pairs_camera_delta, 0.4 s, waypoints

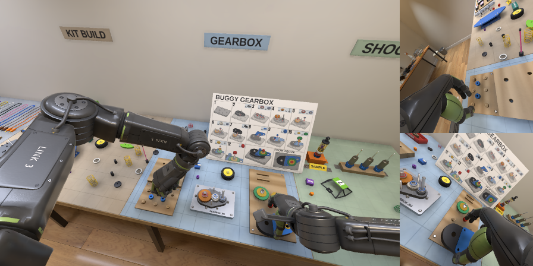R 236 270 547, 0 76 65, 21 -63 75, 84, tips 15 -3 125, 24 96 125, 6 97 125, -10 40 66, -21 39 60. L -108 192 600, 2 76 65, 95 -21 22, 22, tips 15 -28 124, 24 -64 125, 6 -66 125, -10 -40 65, -21 -39 59. Base. Camera 625, 0 -76 -65

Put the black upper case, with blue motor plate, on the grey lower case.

R: position x=+0 y=-1 z=-1 rotation rx=+0.1 ry=+0.0 rz=+0.0 grip=+1 thumb thumb_x=+0 thumb_y=+0 thumb_z=+0 index index_x=+0 index_y=+0 index_z=+0 middle middle_x=+0 middle_y=+0 middle_z=+0 ring ring_x=+0 ring_y=-1 ring_z=+0 little little_x=+0 little_y=+0 little_z=+0 | L: position x=-19 y=+13 z=+12 rotation rx=-0.6 ry=-34.8 rz=-30.3 grip=+2 thumb thumb_x=+0 thumb_y=+1 thumb_z=+0 index index_x=+0 index_y=-2 index_z=+0 middle middle_x=+0 middle_y=+0 middle_z=+1 ring ring_x=+0 ring_y=+0 ring_z=+1 little little_x=+0 little_y=+0 little_z=+1 | base forward=+0 left=+0 turn_left=+0.0
